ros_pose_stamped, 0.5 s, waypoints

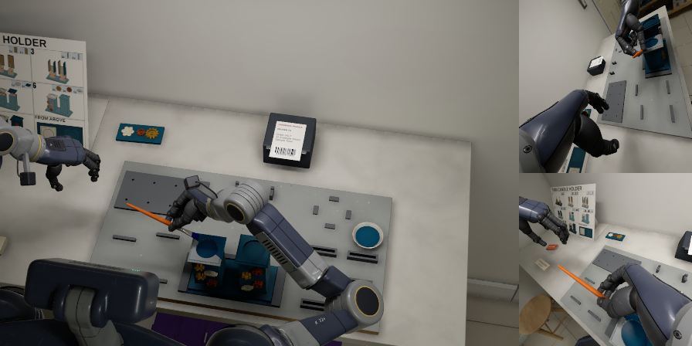R 432 11 190, -38 60 -71, 92 30 -24, 3, tips 17 37 124, 24 56 127, 6 54 124, -10 42 57, -20 38 53. L 484 241 221, 1 0 -100, -58 82 0, 60, tips 14 -9 124, 24 -84 125, 6 -84 125, -10 -40 66, -21 -39 60. Base. Camera -415 -357 1621, 57 12 -81, 18 -98 -2
right_pose: {position: {x: 0.4316, y: 0.0111, z: 0.1901}, orientation: {x: -0.578, y: -0.721, z: -0.124, w: 0.361}}
right_gripper: {position: 0.0026}
right_thumb: {thumb_x: 0.0166, thumb_y: 0.0372, thumb_z: 0.1239}
right_index: {index_x: 0.0244, index_y: 0.0556, index_z: 0.1266}
right_middle: {middle_x: 0.0062, middle_y: 0.0539, middle_z: 0.1242}
right_ring: {ring_x: -0.0103, ring_y: 0.0418, ring_z: 0.0571}
right_little: {little_x: -0.0204, little_y: 0.0379, little_z: 0.0535}
left_pose: {position: {x: 0.4835, y: 0.2412, z: 0.2214}, orientation: {x: -0.302, y: 0.953, z: -0.001, w: 0.003}}
left_gripper: {position: 0.0601}
left_thumb: {thumb_x: 0.0145, thumb_y: -0.0093, thumb_z: 0.1240}
left_index: {index_x: 0.0237, index_y: -0.0843, index_z: 0.1254}
left_middle: {middle_x: 0.0065, middle_y: -0.0844, middle_z: 0.1252}
left_ring: {ring_x: -0.0101, ring_y: -0.0399, ring_z: 0.0658}
left_little: {little_x: -0.0210, little_y: -0.0389, little_z: 0.0597}
base: {forward: 0.0000, left: 0.0000, turn_left: 0.000}

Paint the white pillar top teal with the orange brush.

right_pose: {position: {x: 0.4050, y: -0.0016, z: 0.1974}, orientation: {x: -0.583, y: -0.718, z: -0.122, w: 0.360}}
right_gripper: {position: 0.0000}
right_thumb: {thumb_x: 0.0212, thumb_y: 0.0780, thumb_z: 0.0999}
right_index: {index_x: 0.0188, index_y: 0.0335, index_z: 0.1162}
right_middle: {middle_x: 0.0052, middle_y: 0.0367, middle_z: 0.1142}
right_ring: {ring_x: -0.0106, ring_y: 0.0420, ring_z: 0.0564}
right_little: {little_x: -0.0195, little_y: 0.0379, little_z: 0.0540}
left_pose: {position: {x: 0.4835, y: 0.2413, z: 0.2214}, orientation: {x: -0.302, y: 0.953, z: -0.001, w: 0.003}}
left_gripper: {position: 0.0597}
left_thumb: {thumb_x: 0.0145, thumb_y: -0.0088, thumb_z: 0.1245}
left_index: {index_x: 0.0247, index_y: -0.0833, index_z: 0.1258}
left_ring: {ring_x: -0.0102, ring_y: -0.0406, ring_z: 0.0650}
left_little: {little_x: -0.0207, little_y: -0.0388, little_z: 0.0597}
base: {forward: -0.0002, left: -0.0004, turn_left: 0.000}
